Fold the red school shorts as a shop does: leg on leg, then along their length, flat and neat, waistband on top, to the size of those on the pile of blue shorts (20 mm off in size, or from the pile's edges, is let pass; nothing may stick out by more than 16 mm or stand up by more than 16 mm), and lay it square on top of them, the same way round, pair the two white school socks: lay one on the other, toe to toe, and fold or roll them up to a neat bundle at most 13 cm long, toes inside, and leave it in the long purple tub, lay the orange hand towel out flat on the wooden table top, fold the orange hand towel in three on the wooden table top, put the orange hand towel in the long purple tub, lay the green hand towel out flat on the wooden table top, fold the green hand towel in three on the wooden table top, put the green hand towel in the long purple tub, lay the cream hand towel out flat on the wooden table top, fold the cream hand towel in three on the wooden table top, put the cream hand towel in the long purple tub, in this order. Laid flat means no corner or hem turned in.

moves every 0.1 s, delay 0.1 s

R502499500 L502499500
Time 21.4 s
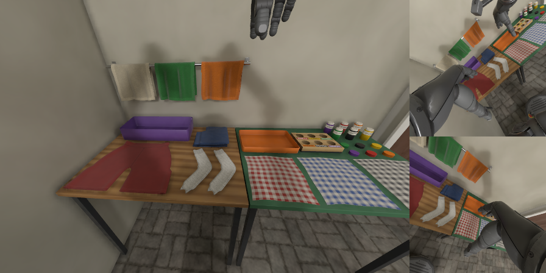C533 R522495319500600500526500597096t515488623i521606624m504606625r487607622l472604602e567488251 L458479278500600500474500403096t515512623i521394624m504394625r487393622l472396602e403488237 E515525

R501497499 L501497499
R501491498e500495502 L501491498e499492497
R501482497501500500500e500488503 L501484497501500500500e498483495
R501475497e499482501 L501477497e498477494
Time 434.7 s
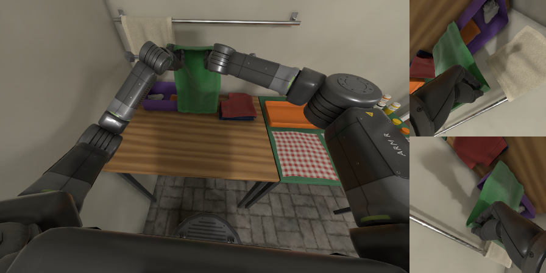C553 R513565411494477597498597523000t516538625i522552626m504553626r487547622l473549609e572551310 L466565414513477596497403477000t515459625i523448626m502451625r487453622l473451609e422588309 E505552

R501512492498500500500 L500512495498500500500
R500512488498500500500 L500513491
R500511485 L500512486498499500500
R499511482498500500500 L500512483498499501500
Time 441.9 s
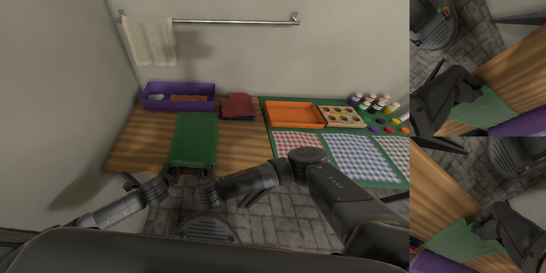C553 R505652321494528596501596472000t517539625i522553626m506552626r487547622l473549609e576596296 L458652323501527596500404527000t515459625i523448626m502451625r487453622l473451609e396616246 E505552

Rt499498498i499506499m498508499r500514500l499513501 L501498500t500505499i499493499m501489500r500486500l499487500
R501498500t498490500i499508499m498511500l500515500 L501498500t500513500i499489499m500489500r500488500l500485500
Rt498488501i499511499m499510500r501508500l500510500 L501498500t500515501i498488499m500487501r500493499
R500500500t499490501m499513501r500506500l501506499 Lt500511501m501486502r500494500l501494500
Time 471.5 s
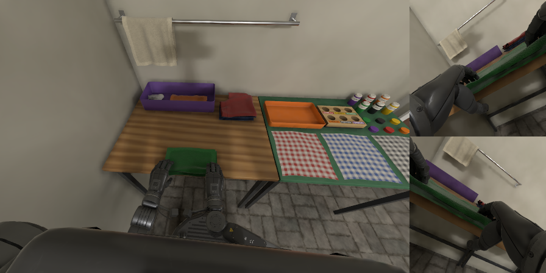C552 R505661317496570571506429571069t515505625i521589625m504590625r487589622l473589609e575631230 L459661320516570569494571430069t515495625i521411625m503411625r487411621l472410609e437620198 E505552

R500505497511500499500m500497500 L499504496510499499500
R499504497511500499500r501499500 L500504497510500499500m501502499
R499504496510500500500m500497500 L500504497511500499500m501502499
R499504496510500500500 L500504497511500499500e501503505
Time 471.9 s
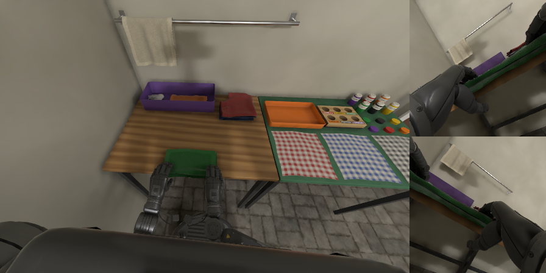C552 R505663315496557582504418557069t515505625i521589625m504589625r488589622l473589609e574631231 L459662319517556581495582443068t515495625i521411625m504412625r487411621l472410609e443621199 E505552

R499504496510500499500i499499500m500497500 L499504497510500499500
R500504497511500499500 L499504497510500499500
R500504497511500499500i500498500r500499499 L500504496511500499500e499505508
R500504497511500499500r499499499 L500504496511500499500e494505510
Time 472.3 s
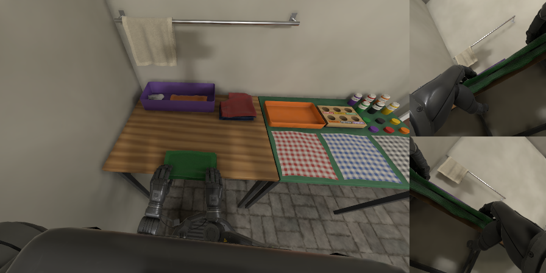C552 R505664314496545589503411545069t515505625i520589625m504589625r488589622l473589609e572631232 L459663317517545588497589455068t515495625i521411625m504412625r487411621l472410609e443622201 E505552

R499504496510500499500 L500504497510500500500e490505511
R500503497509500500500 L500503497510500500500i501501500m500501501e490505512
R500502498506500500500
Rr500499501 L500501500
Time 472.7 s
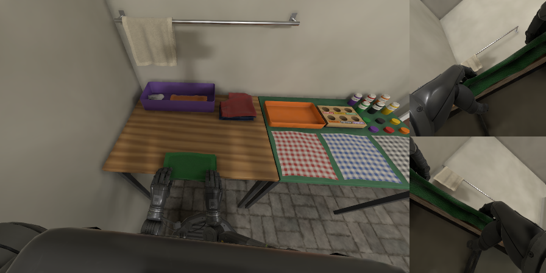C552 R505664312497531595502405531068t515505625i521588625m504588625r487589621l473589609e568632235 L459664316518531594497595469068t515495625i521412625m504411625r487411621l472410609e440625206 E505552

Lm500502500
L500500501500500500500
hold
Li499501500
R500499501t500503500i500494500m500494500r500495500l499497500 L500499500t500497500i499505500m500506500r500505500l500507501
R500497500m500495500l499497500 L500496500m500505500e495498497
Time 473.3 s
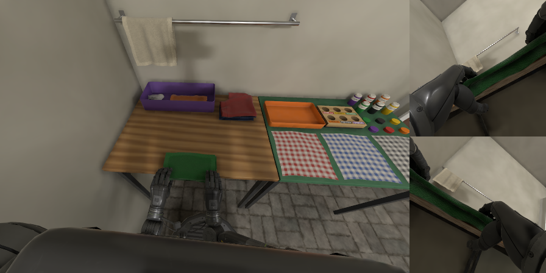C552 R504664312497531595502405531068t515505625i521588625m504588625r487589622l473589609e567632235 L459664316518531594497595469068t515495625i521412625m504412626r487411621l472410609e440625206 E505552

R500495500t500503500m500495500r500495500 L500494500t500497500i500505500m500505500r500505500l500506500e492498497
R500495499t500503500i500495500m500495500r500495500l500501499 L500494499t500497500i500505500m500505500r500505500l500504500e492498497
R501495500t500503500i500495500m500495500r500495500l500503498 L501495499t500497500i500505500m500505500r500505500l500504500e493498497
R501496500t500503500i500495500m500495500r500495500l499504498 L500496500t500497500i500505500m500505500r500505500l500505500e493499499
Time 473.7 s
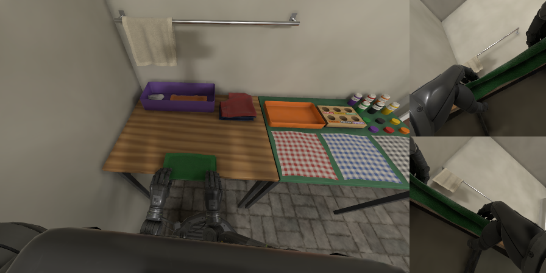C552 R504663312497531595502405531060t515508625i521583625m504584626r487583622l473583611e568632235 L459663315518531594497595469060t515492625i521417625m504417626r487417621l472418609e437624205 E505552

R501496500501500500500t500504500i500495500m500494500r500495500l499508498 L501496501501500500500t500496500i500505500m500506500r500505500l500504500e493499500
R500496500i500495500m500494500r500495500 L500496500i500505500m500506500r500505500l500504500e493499500
R500496500t500504500i500495500m500494500r500494500 L500496500t500496500i500505500m500506500r500505500l500505500e493499500
R500496500t500504500i500495500m500494500r500494500 L500496500t500496500i500505500m500506500r500505500e493499499
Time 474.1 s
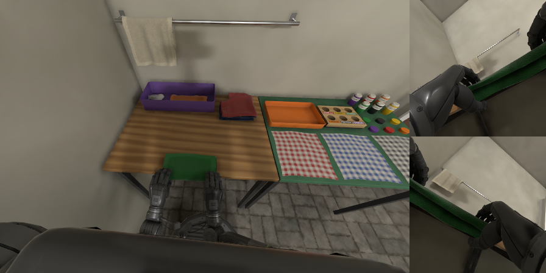C552 R504661312497530595502405530049t515513625i521577625m504577626r487577622l473589609e569632234 L458661315518530594497595470048t515487625i521424626m504424626r487424622l472424609e434623205 E505552

R500497500t500504500i500495500m500494500r500494500 L501496500t500495500i500505500m500506500r500505500l500505500e493499500
R500497501501500500500t500505499i500495500m500494499r500494500 L500497500501500500500t500495500i500506500m500507499r500505500l500505500e493499500
R501496501t500505500i500495500m500493499r500494500 L500497500t500495500i500506500m500507499r500505500l500505500e493499501
R501496500t500505500i500495500m500494499r500494499 L500497500t500494500i500506500m500506500r500505500l500505500e493499500
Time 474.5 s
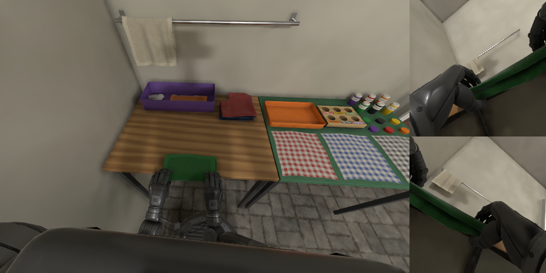C552 R504660312497529596502404529038t515518624i521571625m504570626r487570622l472590609e570632234 L458659315518529594498596471036t515482625i521430626m504431626r487430622l472430609e431623205 E505552

R500497500t500504500i500495500m500494500r500494499 L500496500t500494500i500506500m500506500r500505500l500506500e493498500
R500497500t500505500i500495500m500495500r500494500 L501496500t500494500i500506500m500506500r500505500l500506500e493498500
R500496500501500500500t500505500i500495500m500495500r500495500 L501496500t500494499i500506499m500507499r500505500l500506500e493499501
R501497500i500494500m500494500r500495500 L500497500501500500500t500493499i500506499m500507499r500505500l501506500e493499501
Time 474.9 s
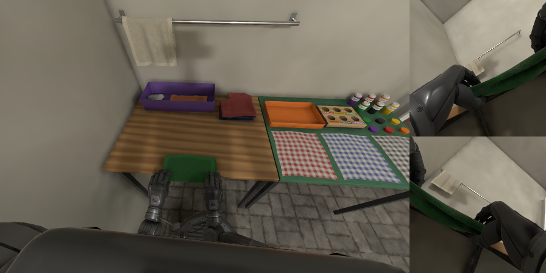C552 R504658311497529596502404529026t515523625i521565626m504564626r487563622l472590609e570632234 L459658315518529594498596471023t515475625i521437626m504437626r487436622l472437609e428623205 E505552

R501497500t500505500i500494500m500494500r500494500 L500497500i500506500m500506500r500505500l501506500e493499501
R501496500t500505500i500494500m500494500r500494500 L500497500t500496500m500506499r500505500l500506500e493499501
R500496500t500505500i500494500m500493499r500494500 L500496500t500496500i500505500m500506499r500505500l500505500e494498500
R500497500501500500500t500505500i500493500m500493499r500494499 L501496500i500506499m500507499r500505500l500506500
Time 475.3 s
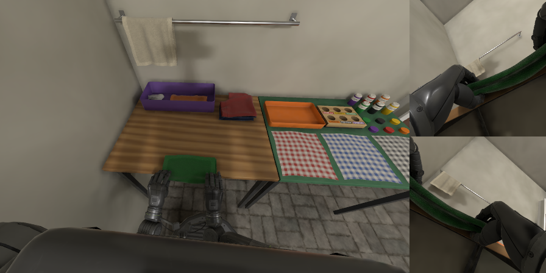C552 R504657311497528596502404528015t515529625i521558626m504558626r487557622l472590609e571631234 L458657314518528594498596472011t515469624i521443626m504443626r487443622l472445609e425622206 E505552

R500498500t500505500i500493499m500493499r500494499 L501497500t500495500i500506499r500505500l500506500
Rt499506500i500492499m500493500r500494500 Lt500495500i500506499m500506499r500505500
R501499501t500507499i500492498m500493499r500495500 Lt500493500i500506499m500507499r500506500
Rt500505499i500496499m500497499r500495500 Lt500498500i500506499r500505500
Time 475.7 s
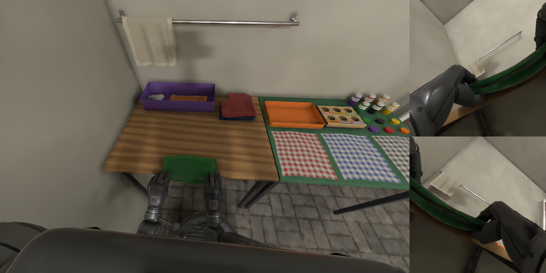C552 R504656311497527596502404527008t515530626i521554626m503552627r487551622l472590609e571631234 L458656314518528594498596472007t515469625i521446626m504447627r487448622l472451610e425622205 E505552

Rt501519494i499489496m501493496 Lt500498499i500507498m500504498
Rt503532487i498482492m501490494l500499500 Lt501481494i499510496m500507496
Rt504540481i497478489m502487493 Lt503467487i498515493m501510494
Ri498478490l500498501 Lt505458481i497520490m501513493
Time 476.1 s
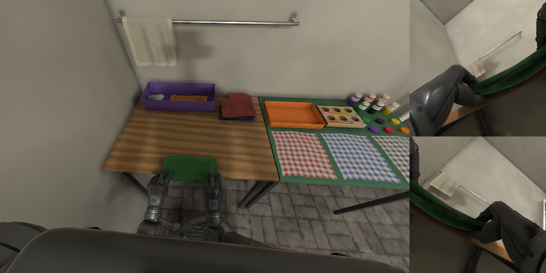C552 R504656311497527596502404527005t516531625i521552626m503552626r487548623l472590609e571631234 L458656314518528594498596472006t515470625i522449626m504448627r487452622l472451609e425622205 E505552

Rt504538482l500498501
hold
Rl501500500
Lm504514493
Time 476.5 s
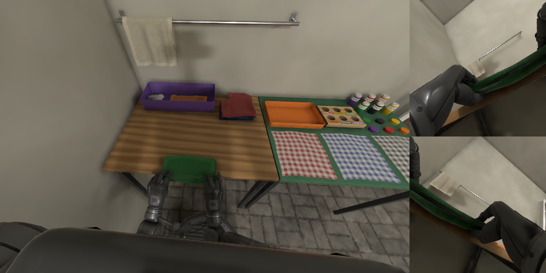C552 R504656311497527596502404527004t516532625i521552626m509551626r487548623l472588610e571631234 L459656314518528594498596472003t515466625i522448626m501448627r487451622l472451609e425622206 E505552

R500499501 L500499501t505461481
R500495502498500501500 L500494502499500500500
R501489503497500501500 L500489503498500500500
R501484504496500500500 L501483504497500500500
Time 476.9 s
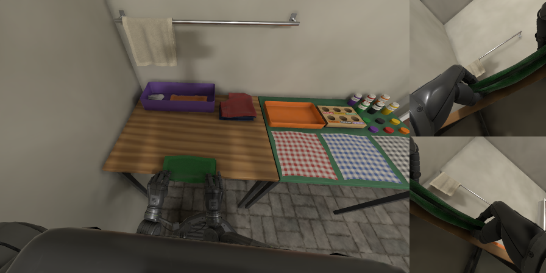C552 R504654311497529596502404529004t516532625i521552626m509551626r487547622l472588609e573631233 L458654315518529594498596471003t516466625i522448626m505447627r487452622l472451609e425621204 E505552

R501481505496500500500 L501480505496500500500m500515492
R501478506495500501500 L501478506495500500500
R501477507495500501500 L500477507494500500500
R501475508494500500500 L501475508494500501500i497522490
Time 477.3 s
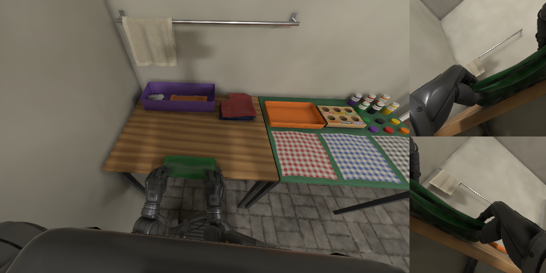C552 R504646313496535593503407536004t516532625i521552626m509551626r487547622l472588609e576630232 L459646317518536592498593464003t515466625i522448626m501448627r487452622l472451609e424618200 E505552

R501474510493500500500 L501474510493500501500
R501472512492500501500e505499501 L500472512492500501500
R501471514492500501500e502500503 L500471514492500500500t505460481
R500470516492500501500e498501504 L500471516492500500500
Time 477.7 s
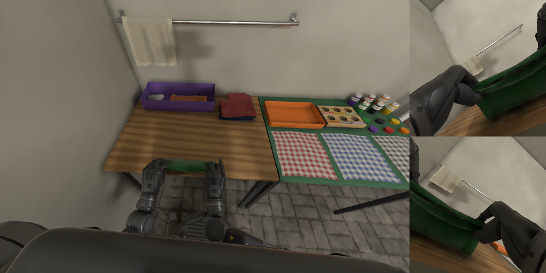C552 R505635318496545589503411545004t516532625i521552626m509551626r487547622l472588609e578630232 L459635321517545587496589454003t515466625i521448626m501449627r487452622l472451609e426617197 E505552

R499470517491500501500e494502504 L499470517491500501500m504514493
R499471518492500501500e491502507 L498471518492500501500
R499471519493500501500e489502511 L498470519493500501500
R498473519494500500500 L498472519494500500500
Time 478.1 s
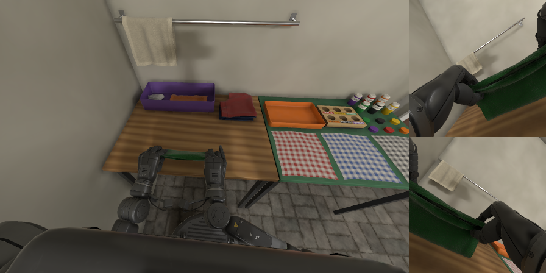C552 R504624324496555583505417555004t516532625i521552626m509551626r487547622l472588609e575631235 L458623328517555582496583445002t515466625i521449626m501449627r487452622l472451609e434621200 E505552

R497473519495500500500 L498473519495500500500
R497475519496500500500 L497475519496500500500
R496475519496500500500 L495476519496500501500
R495477518497500500500 L495477518496500501500
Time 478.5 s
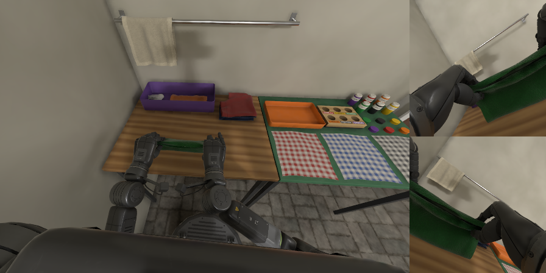C552 R502613332496561579504421561004t516532625i521552626m508551626r487547622l472588609e568631242 L456613335517560578495579439002t515466625i521449626m501449627r487452622l472451609e441627210 E505552

R494479518497500501500 L494479518497500500500e497510530
R494481517 L494481517498500500500e487508530
R494482517498500500500 L493482517e481507530
R494484515 L494484515498500500500e481505528
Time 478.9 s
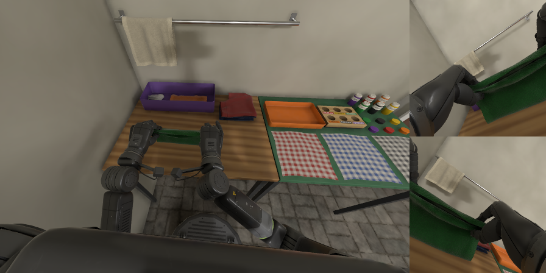C553 R500605338495563578505423563004t516532625i521552626m508551626r487547622l472588609e562630250 L454605342517563576495577437002t515467625i521449626m501449627r487452622l472451609e438630222 E505552

R495486514499500500500 L495485514e480502526
R496488513 L496487513e482501522
R497490511 L497490511e485500518
R499493507 L498494507e491500510
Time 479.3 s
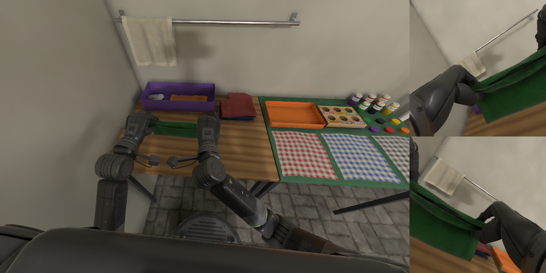C553 R498601343495564577505423564004t516532625i521552626m508551626r487547622l472588609e559629255 L452600346517564575495577436002t515467625i521449626m501449627r487452622l472451609e432631230 E505552

Le497500503
L501499500
hold
hold
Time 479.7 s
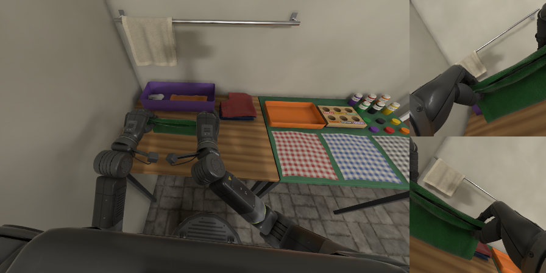C553 R498599344495564577505423564004t516532625i521552626m508551626r487547622l472588609e558629257 L451599347517564575495577436002t515467625i521449626m501449627r487452622l472451609e430631233 E505552

hold
R501500500499500500500
L501500500
L502500500
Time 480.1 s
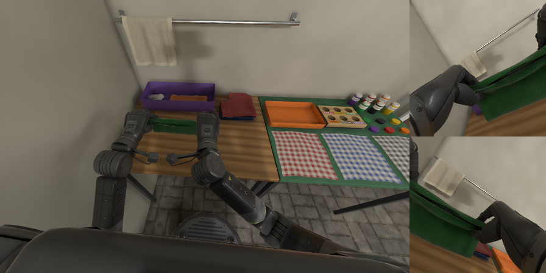C553 R498600344496564577505423564004t516532625i521552626m508551626r487547622l472588609e558629257 L451599347517564575495577436002t515467625i521449626m501449627r487452622l472451609e430631233 E505552

hold
hold
hold
hold
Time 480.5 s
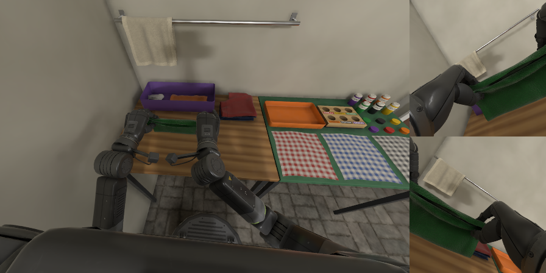C553 R498600344496564577505423564004t516532625i521552626m508551626r487547622l472588609e557629257 L452599347517564575495577436002t515467625i521449626m501449627r487452622l472451609e431631232 E505552

hold
hold
hold
hold
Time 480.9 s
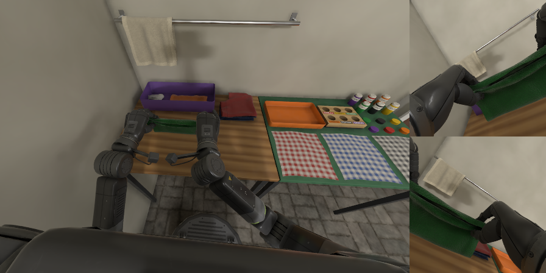C553 R498600344496564577505423564004t516532625i521552626m508551626r487547622l472588609e558629257 L452599347517564575495577436002t515467625i521449626m501449627r487452622l472451609e431631232 E505552

hold
hold
hold
hold
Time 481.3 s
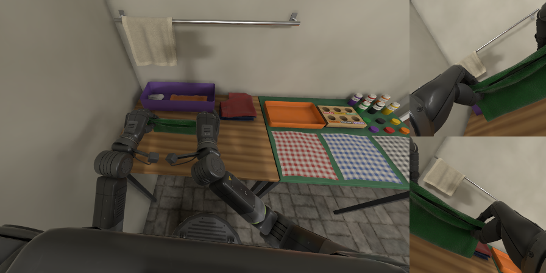C553 R498600344496564577505423564004t516532625i521552626m508551626r487547622l472588609e558629257 L452599347517564575495577436002t515467625i521449626m501449627r487452622l472451609e431631232 E505552

hold
hold
hold
B504501501
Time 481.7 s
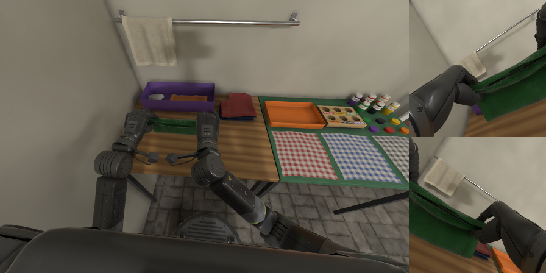C553 R498600344496564577505423564004t516532625i521552626m508551626r487547622l472588609e558629257 L452599347517564575495577436002t515467625i521449626m501449627r487452622l472451609e431631232 E505552

B514504505
B527508510
B540512515
R499502507 B550515518
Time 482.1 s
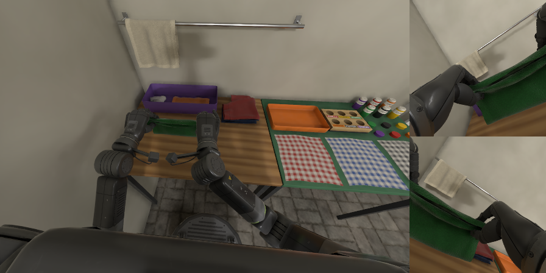C552 R497599345495564577505423564004t516532625i521552626m508551626r487547622l472588609e558629257 L452599348517563576495577436002t515467625i521449626m501449627r487452622l472451609e431631233 E505552

B557518520
B560519522
B559518522
B555517521
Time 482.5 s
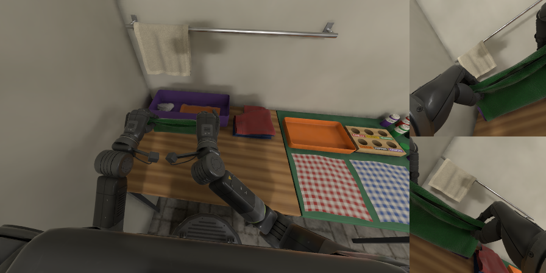C553 R498600344496564577505424564004t516532625i521552626m508551626r487547622l472588609e558629256 L452600347517564575495577436002t515467625i521449626m501449627r487452622l472451609e431631232 E505552

L501499499 B548515517
B538512514
B525507509
B512503505
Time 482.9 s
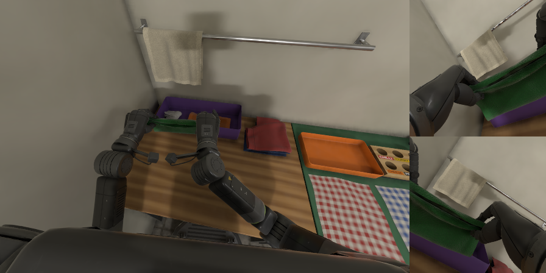C553 R498600343496564576505424565004t517532625i521552626m508550626r487547622l472588609e558629254 L452600346517564575495576436002t514467625i521449626m501449627r487452622l472451609e431631230 E505552

hold
hold
hold
hold
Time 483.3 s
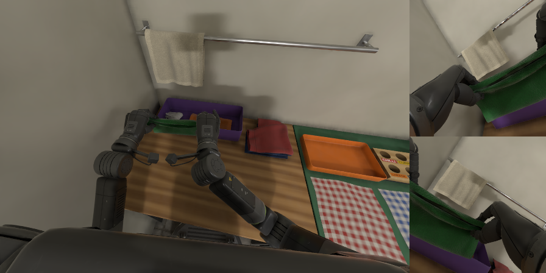C552 R498599344495564577505423564004t517532625i521552626m508550626r487547622l472588609e557629257 L452599347517564575495577436002t514467625i521449626m501449627r487452622l472451609e430631233 E505552

hold
hold
hold
hold
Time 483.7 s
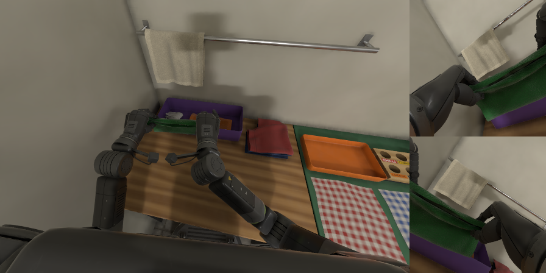C553 R497600344496564577505423564004t517532625i521552626m508550626r487547622l472588609e557629256 L452600347517564575495577436002t514467625i521449626m501449627r487452622l472451609e430631232 E505552

hold
hold
hold
hold
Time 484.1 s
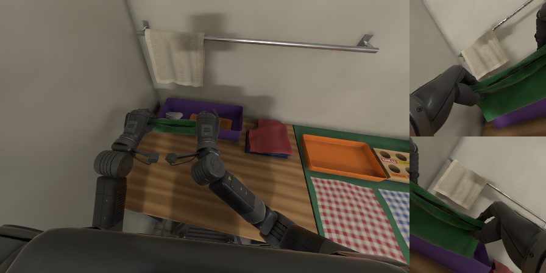C553 R497600344496564577505423564004t517532625i521552626m508550626r487547622l472588609e557629257 L452600347517564575495577436002t514467625i521449626m501449627r487452622l472451609e430631232 E505552

hold
hold
hold
hold
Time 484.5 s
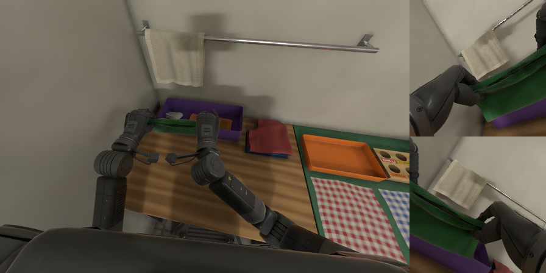C553 R497600344496564577505423564004t517532625i521552626m508550626r487547622l472588609e557629257 L452600347517564575495577436002t514467625i521449626m501449627r487452622l472451609e430631232 E505552

R506500502500501500500 L505499503500501500500
R511500503 L510499505e497500507
R514499505500502500500 L514499507500502500500e493499509
R516499506500502500500 L515500507e491499511
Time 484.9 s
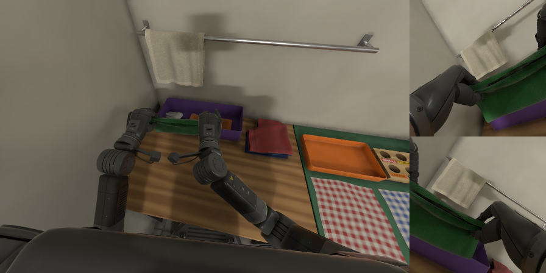C553 R501600345497564577506423564004t516532625i521552626m508550626r487547622l472588609e559629256 L455599349518564575494577436002t515467625i521449626m501449627r487452622l472451609e429631235 E505552

R516499506500503500500 L515500508500502501500e492499513
R517500507 L516500509500502501500e497500514
R519499508500503500500 L517499511500503500500
R520500509500503500500 L518499512e502500517
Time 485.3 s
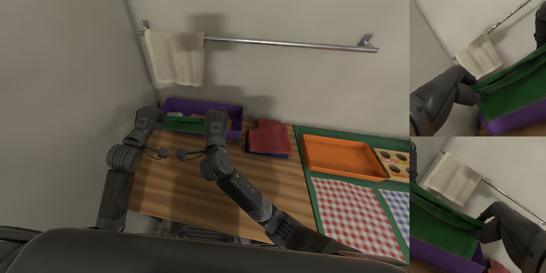C553 R507599347499564577507423564004t516532625i521552626m508551626r487547622l472588609e562628257 L460599352520564575492577437002t515467625i521449626m501449627r487452622l472451609e428631239 E505552

R520500510499503501500 L519499513499503500500e498499519
R520499511499503500500e517495509 L518499514e500499519
R519499513500502500500e522491515 L517499515500502500500
R519500514500502500500e520492513 L518499516500502500500e503499520
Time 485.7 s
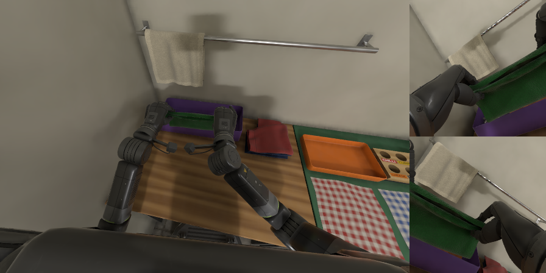C553 R514599351502564577510423564004t516532625i521552626m508551626r487547622l472588609e566627258 L468600357522564574490577436002t515467625i521449626m501449627r487452622l472451609e428631246 E505552

R519500515500502500500e514494509 L518499518500502500500e499497523
R517500516500502500500 L516499519500502501500
R515500518 L514499520
R514499520 L514499521500501500500e505496522
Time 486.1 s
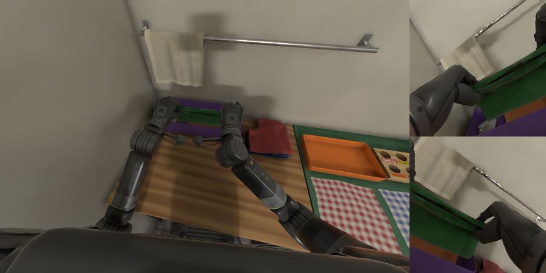C553 R522600358504564577512423563004t516532625i521552626m508551626r487547622l472588609e573624263 L476599365524564573488577437002t515467625i521449626m501449627r487452622l472451609e430630257 E505552

R513500522 L513500522e500494523
R512502524 L512501524e501494524
R511504525 L512503526e503494524
R511504525 L511503526e502492524
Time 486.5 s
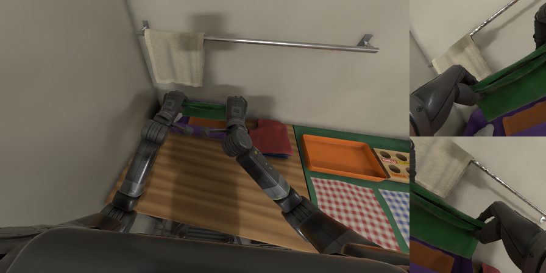C553 R527601368504564577512423563004t516532625i521552626m508551626r487547622l472588609e576622267 L481600375524564573488577437002t515467625i521449626m501449627r487452622l472451609e431627266 E505552

R510504524 L510504526e502492522
R508506523 L509505525e502492520
R506509520 L507508522e500492517
R505511518502500500500 L505509520501500500500e502494512
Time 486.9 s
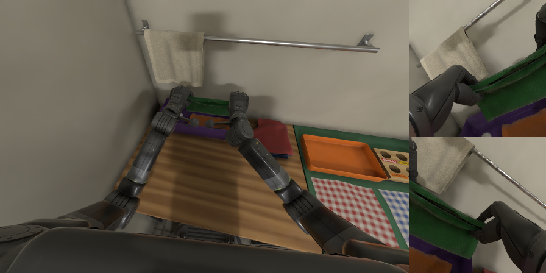C553 R530604378504564577512423563004t516532625i521552626m508551626r487547622l472588609e576619271 L485603385524564573488577437002t515467625i521449626m501449627r487452622l472451609e432624275 E505552

R504515516503500500500 L504514517503500499500e507499506
R504518514504500499500 L504517515504500499500
R503520512504500499500 L503520514504500499500
R503519512504500499500 L503519513504500499500
